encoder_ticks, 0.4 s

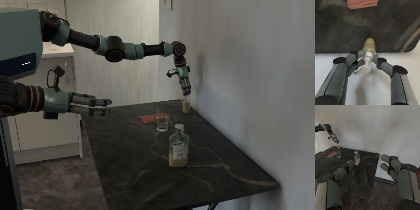R joints 33 24 99 83 -78 46, 618 -158 1125, 45 85 -27, 89 -45 5, 62, tips 0 -40 145, 12 39 147, -12 39 147. L joints 46 50 34 32 -80 -89, 518 726 866, 17 13 -98, -65 76 -1, 12, tips 0 18 144, 12 -11 147, -12 -11 146. Torso joints 682. Camera 1106 -795 1427, -41 83 -36, 90 45 1
2423,2318,3175,2994,1166,2576,62,0,-40,145,12,39,147,-12,39,147,2575,2615,2438,2416,1139,1037,12,0,18,144,12,-11,147,-12,-11,146,682

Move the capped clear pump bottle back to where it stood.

2424,2316,3172,2992,1165,2575,62,0,-41,146,12,39,147,-12,40,147,2570,2616,2435,2420,1146,1035,0,0,-7,132,12,10,136,-12,8,137,682
